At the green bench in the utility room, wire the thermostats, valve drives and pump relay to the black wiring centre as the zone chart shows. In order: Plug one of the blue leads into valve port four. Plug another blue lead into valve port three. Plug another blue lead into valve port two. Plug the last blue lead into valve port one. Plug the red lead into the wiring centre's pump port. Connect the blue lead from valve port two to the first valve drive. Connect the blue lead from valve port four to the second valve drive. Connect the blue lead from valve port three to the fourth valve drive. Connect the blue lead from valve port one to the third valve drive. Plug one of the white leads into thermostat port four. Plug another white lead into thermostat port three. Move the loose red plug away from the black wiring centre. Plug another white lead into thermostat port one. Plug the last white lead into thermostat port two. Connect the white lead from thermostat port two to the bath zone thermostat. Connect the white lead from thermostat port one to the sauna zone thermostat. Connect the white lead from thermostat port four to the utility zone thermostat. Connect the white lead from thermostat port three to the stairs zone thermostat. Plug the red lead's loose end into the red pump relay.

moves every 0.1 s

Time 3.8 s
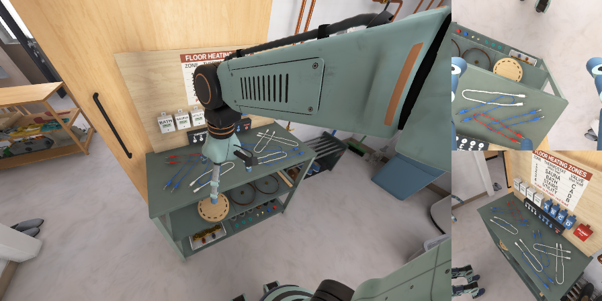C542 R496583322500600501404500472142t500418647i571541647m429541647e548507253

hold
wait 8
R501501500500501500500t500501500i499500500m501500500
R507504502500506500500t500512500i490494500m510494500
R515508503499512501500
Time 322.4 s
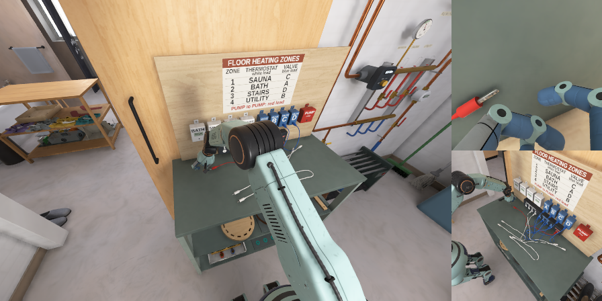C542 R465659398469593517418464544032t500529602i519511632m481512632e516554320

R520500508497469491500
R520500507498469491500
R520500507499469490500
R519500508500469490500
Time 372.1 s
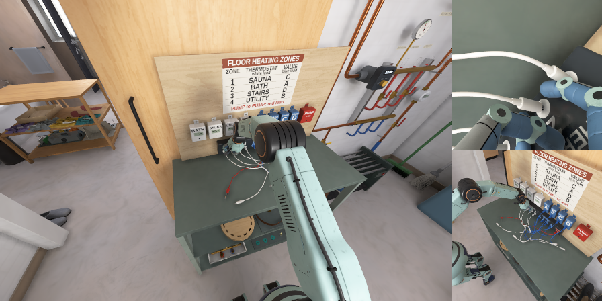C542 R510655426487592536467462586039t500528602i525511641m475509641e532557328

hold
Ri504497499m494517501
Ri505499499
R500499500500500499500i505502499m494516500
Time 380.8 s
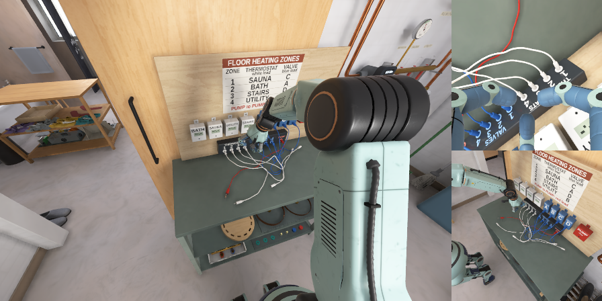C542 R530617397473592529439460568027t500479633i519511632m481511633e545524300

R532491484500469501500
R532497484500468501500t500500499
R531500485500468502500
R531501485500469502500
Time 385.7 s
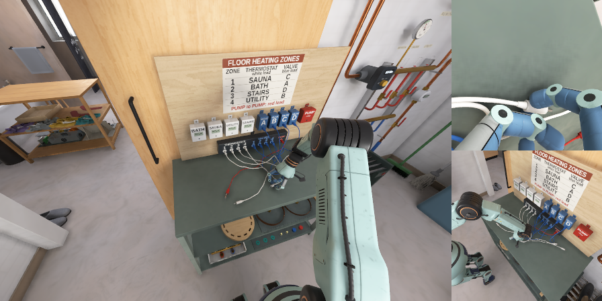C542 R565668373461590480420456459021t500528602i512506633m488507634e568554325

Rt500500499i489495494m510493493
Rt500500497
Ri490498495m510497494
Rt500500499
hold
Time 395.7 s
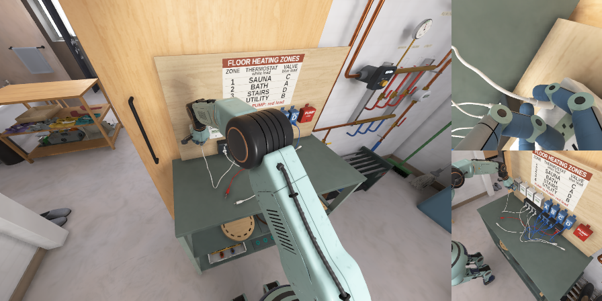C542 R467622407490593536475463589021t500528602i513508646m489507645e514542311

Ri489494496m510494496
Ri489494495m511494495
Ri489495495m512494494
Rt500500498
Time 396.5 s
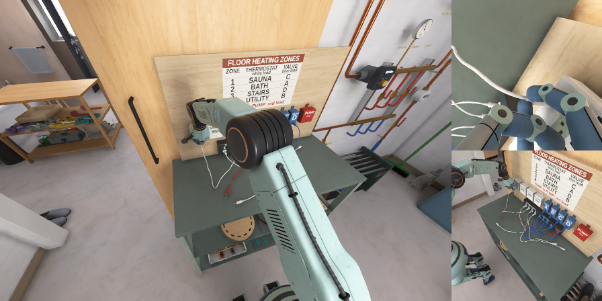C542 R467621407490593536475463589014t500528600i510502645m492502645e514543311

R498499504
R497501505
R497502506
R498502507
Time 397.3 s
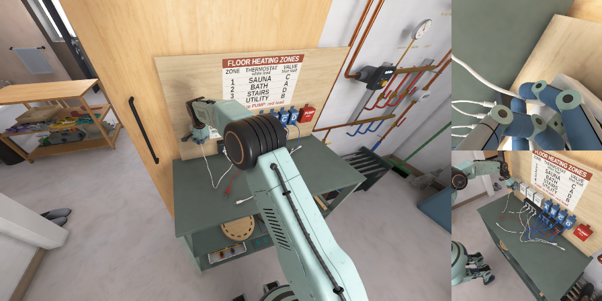C542 R466621411490593535474463589018t500527600i510492643m493493642e513547315

R497498511i490510499m508508499
R496499511i489509498m510507498
R495500509t500500501
R496501507
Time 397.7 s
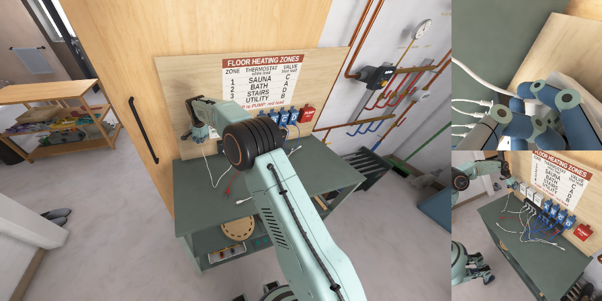C542 R465621413490593535474463589019t500527599i510491642m493491642e512549316

R498502506
R499502506
hold
hold
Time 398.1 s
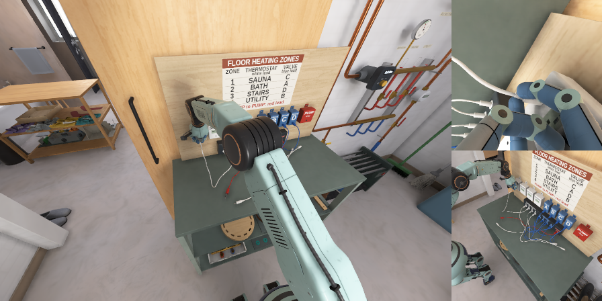C542 R465621413490593536474463589020t500527600i510490642m493490641e512549316

hold
hold
hold
R501502501
R502502496
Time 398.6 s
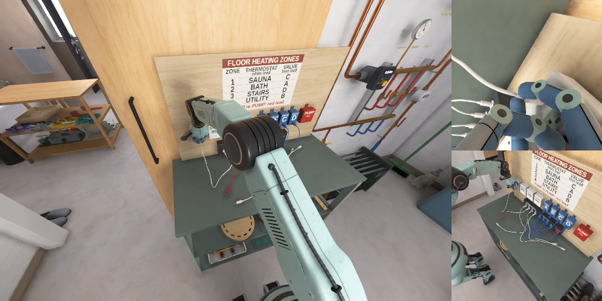C542 R465621412490593536474463589017t500528600i511493643m493493642e512548315

R503501493
R503501491
R502501493
Rt500501502i488499495m510498495
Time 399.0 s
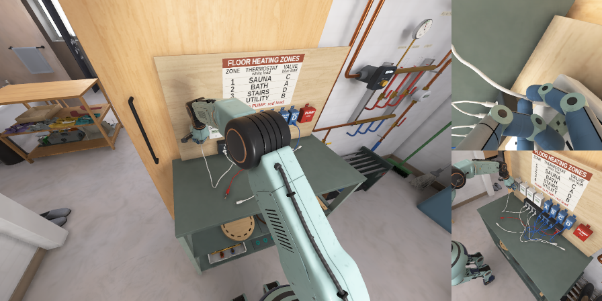C542 R466621409490593536475462589014t500527600i510502646m493502645e514544312

R501500499t500500499i488496493m511495493
hold
Ri506504499m494504499
Rm493504500
Ri507505499
Rt500500501i507505499m493504499
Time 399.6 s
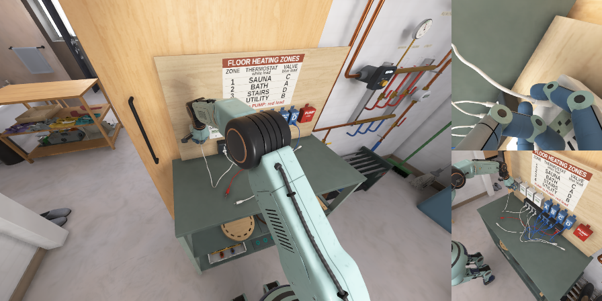C542 R466621409490593536475462589022t500527599i515506645m488505645e514544312

Rt500501502i508506501m491506501
Ri505505502m492506502
Rt500501502
Ri500502501
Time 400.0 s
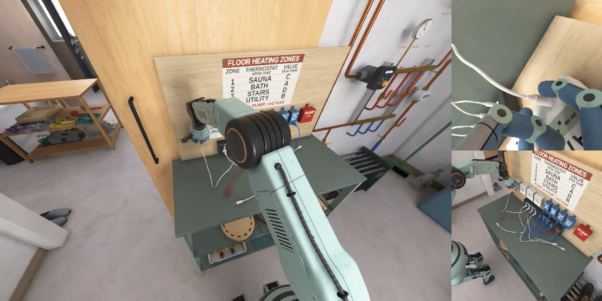C542 R466621409490593536475462589034t500528601i522511646m480510646e514544312

Rt500500501
Rm500501500
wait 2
R500492498
R501485495
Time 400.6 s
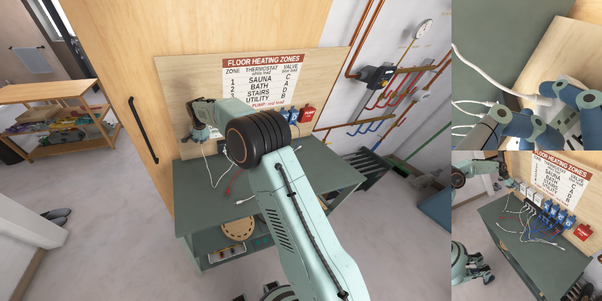C542 R466620408490593536475462589036t500528603i522512646m479512646e514543311

R504481488
R507480480
R509482471
R510486466
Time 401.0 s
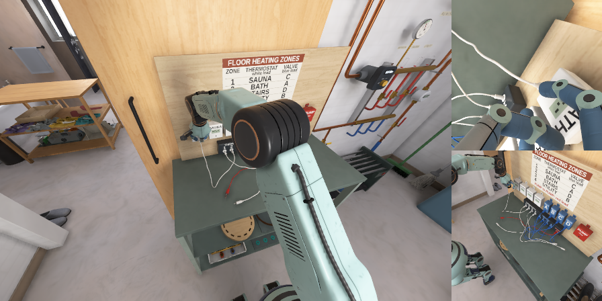C542 R469612400490593537474462589036t500529602i522512646m479512646e518534304

R509490471
R506493480
R503497490
hold
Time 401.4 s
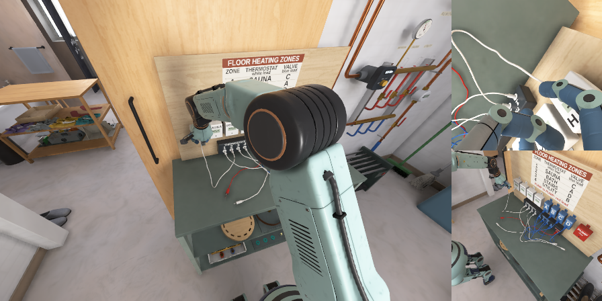C542 R472609391489592537475462589036t500528603i522512646m479512646e521526296

hold
hold
R505503496500495500500t500489511i498499491m501499491
R512506490500489500500t500463527i498499487m501499487
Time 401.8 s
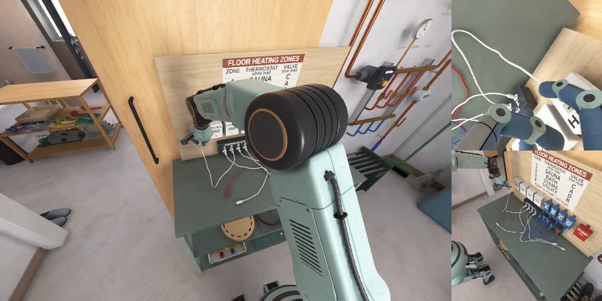C542 R473609390489593536472462588033t500527604i521512645m480512645e522526296

R520509484501482501500t500454528i498499488m501499488
R526511479501476501500
R530510476501471501500t500479507
R532506476500470501500
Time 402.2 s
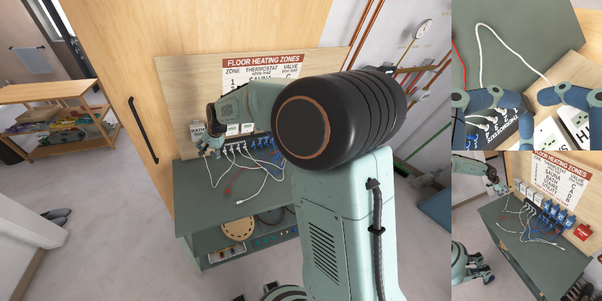C542 R482614381476592531444461573025t500482632i519511633m481511633e530520290

R532502475500469501500
R531500475500469501500t500499500
R532500475500468501500
R532501475500468501500
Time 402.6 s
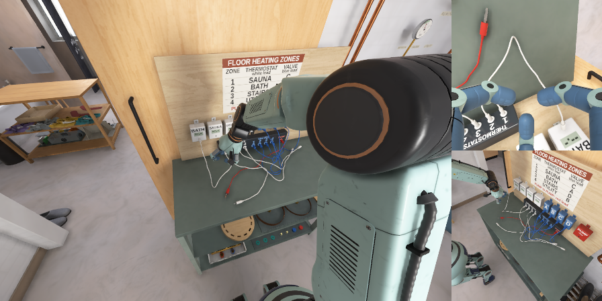C542 R496614370463591518418459541028t500478633i519511633m481511633e538516285

R531502475500468501500
R531505476500469501500
R529517478500471501500
R526530479499473501500
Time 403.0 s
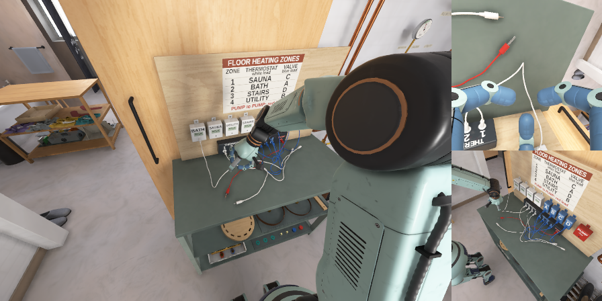C542 R508616360457590503410457505028t500478633i519511633m481511633e542515285

R519541484499480500500
R513548489499486500500
R510551492500490500500
R509551493500492500500
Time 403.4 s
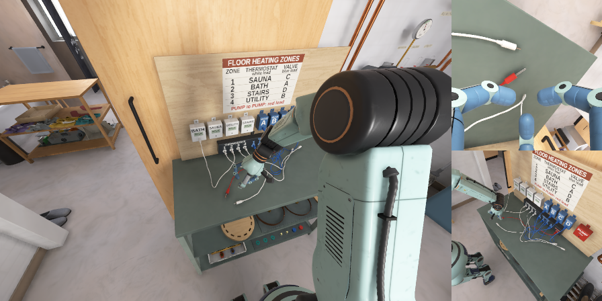C542 R516637353457590490413456479028t500478633i519511633m481511633e543522296

R508549493500492500500
R507546494500493500500
R505535495500495499500
R504523497500496499500
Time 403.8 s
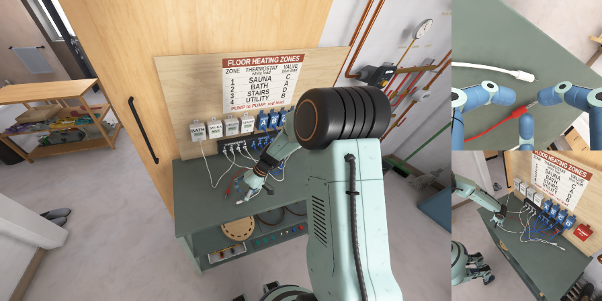C542 R519656350458590485415456471028t500478633i519511633m481511633e544530308

R502512498
R501504499501500500500
hold
hold
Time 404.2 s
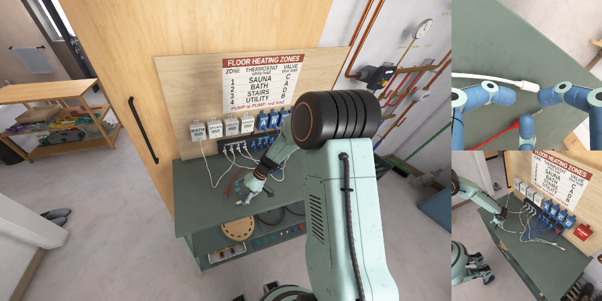C542 R519660350459590485416456469028t500478633i519511633m481511633e544532310

Rt500507502
Rt500509506
Rt500515498
Rt500520490
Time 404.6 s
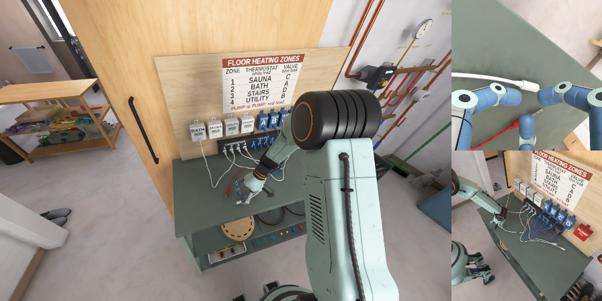C542 R519659350459590485416456469022t500487637i519511633m481511633e544532310

Rt500520489
Rt500518487
Rt500516486
Rt500515485
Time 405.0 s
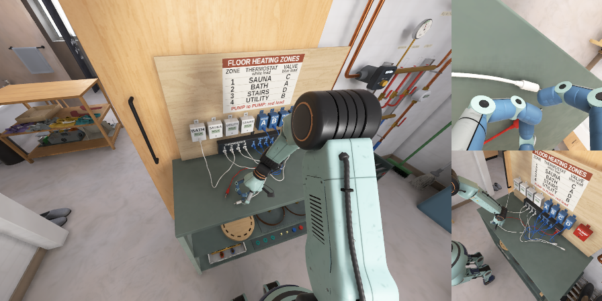C542 R519659350459590485416456469020t500511620i519511633m481511633e544532310

Rt500514484
Rt500512485
hold
hold
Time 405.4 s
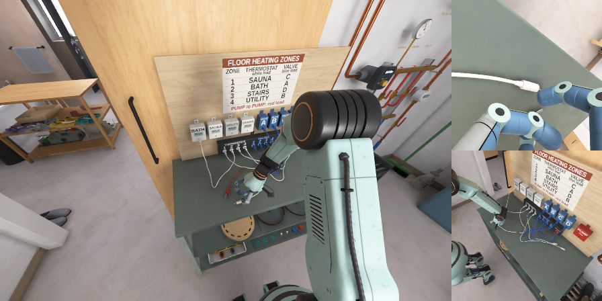C542 R519659350459590485416456469031t500527602i519511633m481511633e544532310

R498507499
R496514497500501500500t500501501
R496517497t500501502
R497515499500501500500
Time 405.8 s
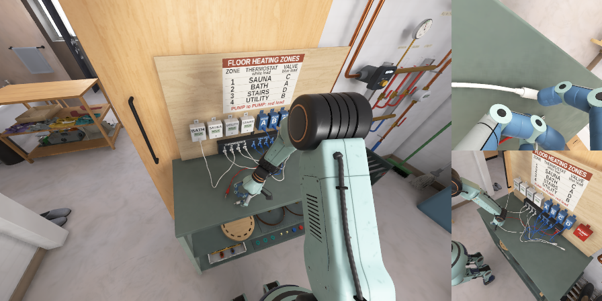C542 R518664349459590485415456470032t500528602i519511633m481511633e543534312

R499514499
R500511500
R500506500
hold
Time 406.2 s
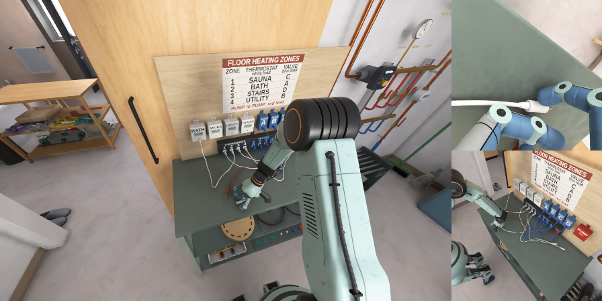C542 R518669349459590485415456471032t500529602i519511633m481511633e543537315

hold
Ri493496502m507496502
hold
Ri491495499m508495499
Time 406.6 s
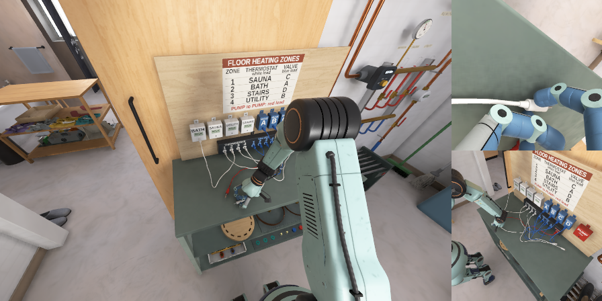C542 R518668349459590485415456470025t500529602i514508634m486509635e543537315

Ri490494496m509494497
Ri492494495m508494496
Ri493495496m507495497
Rt500499498
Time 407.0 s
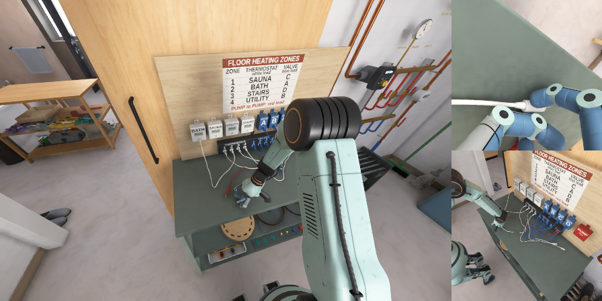C542 R518668349458590485415456470021t500529603i512505634m487506634e543537315

Ri493498497m507497498
Rt500499498
hold
hold
R501497499m506496497
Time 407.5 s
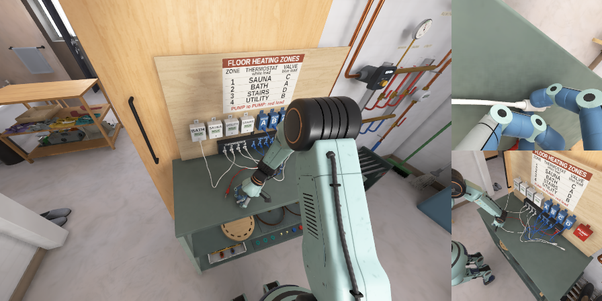C542 R518668349459590485415456470020t500528600i512505634m488506635e543537315

R500492499t500500501
R500487500t500501502m506498497
R500485500m507500497
R500485500
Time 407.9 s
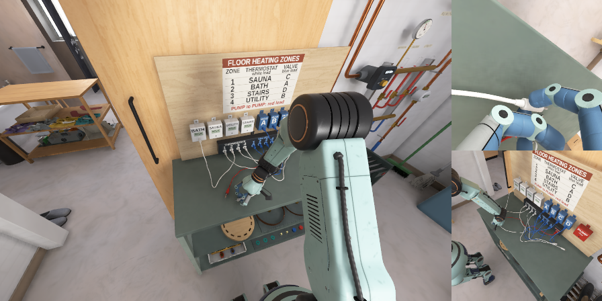C542 R518662349459590486415456470020t500528602i512505634m487504635e543534311

R500488500t500500498
R500492500
R500498500t500499498
hold
hold
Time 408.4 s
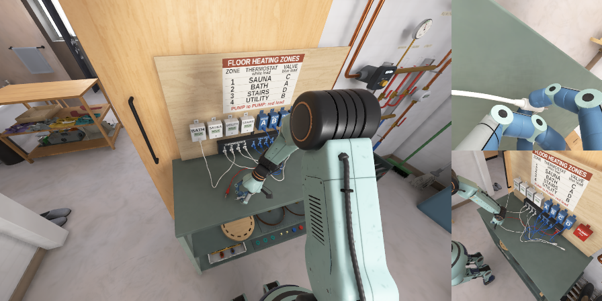C542 R518660349459590485415456471020t500528600i512505634m488504635e543532309

R499492503500502500500
R497482506500504500500
R496471508500506499500
R495464510500508499500
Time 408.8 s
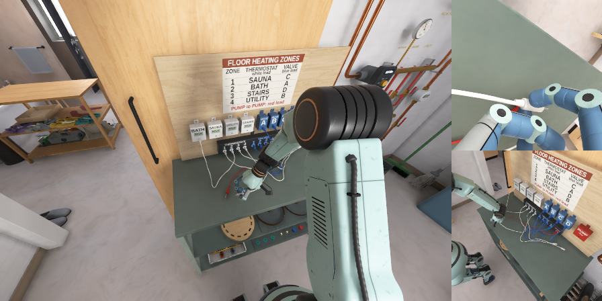C542 R517653351458590488413457475020t500528600i512505634m488504635e543528305

R494460513500509500500
R493459513500510500500
R493460513500510500500
R493460514500510500500
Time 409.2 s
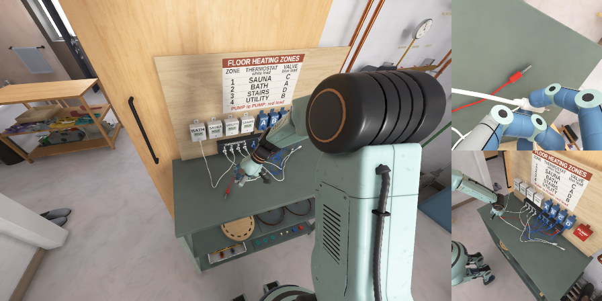C542 R514635357458590494410457488019t500528600i512505634m488504635e543521295

R491464517500513500500
R489467522500517499500
R487476527499520499500
R485485529500522499500
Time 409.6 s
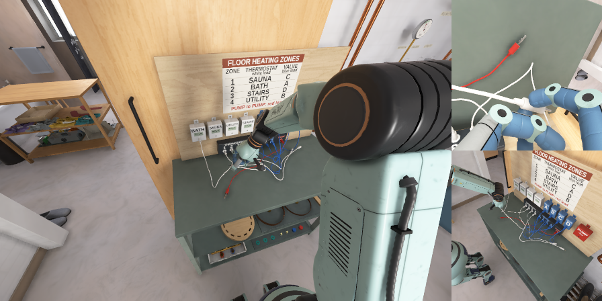C542 R509621366458591504410458510019t500528600i512505634m488504635e542518291

R484494531500524499500
R484498531500524499500
R484500530500524499500
R484500530500524499500
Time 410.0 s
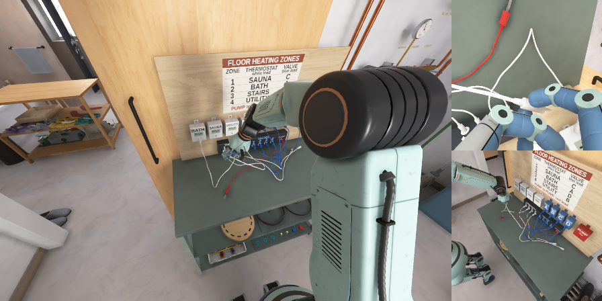C542 R503619380464592517418460541019t500527600i512505634m488504635e538521294

R484500531500524499500
R484501531500524499500
R483500531500524499500
R484500531500524499500
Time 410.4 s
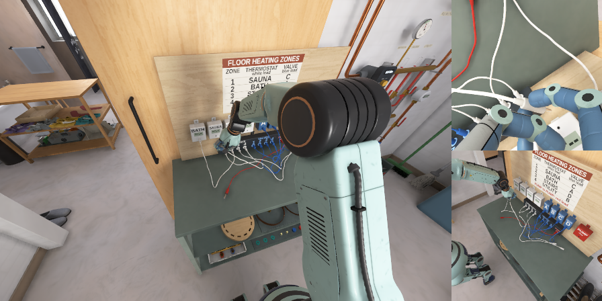C542 R497619392472592527434462565019t500528600i512504634m488504635e533526300

R484500531500524499500
R483500530500523499500
R484502530500523500500
R486506527500520500500
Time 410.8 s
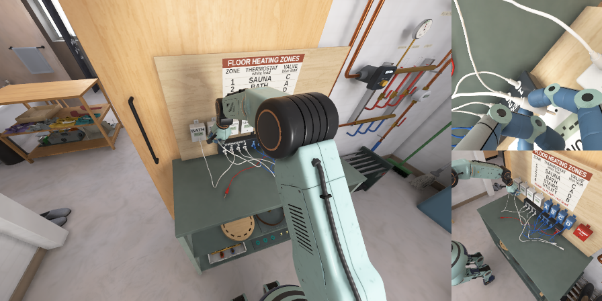C542 R490620407485593534464463586019t500528600i511504634m489505635e527534308

R490512518500512500500
R496516509501505500500
R499511503
hold
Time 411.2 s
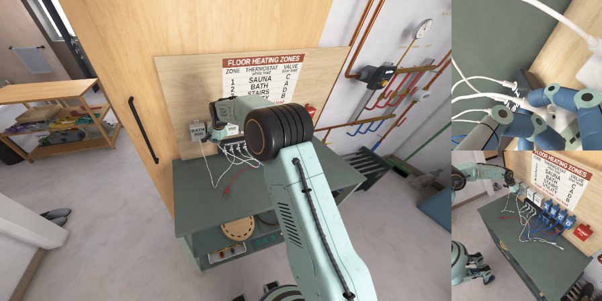C542 R487625413489593536474463589019t500528600i512504634m489505635e523540313

hold
hold
hold
hold
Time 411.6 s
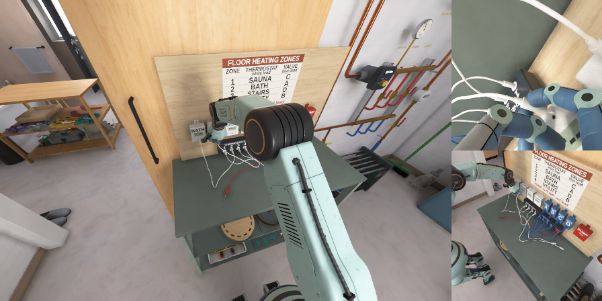C542 R487625413489593536474463589019t500528600i512504634m489505635e523540313

hold
hold
hold
hold
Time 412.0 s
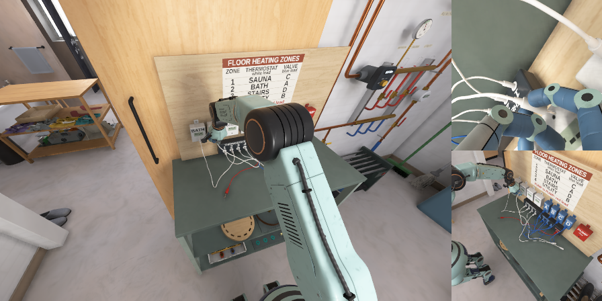C542 R487625413489593536474463589019t500527600i512504634m489505635e523540313

hold
hold
hold
hold
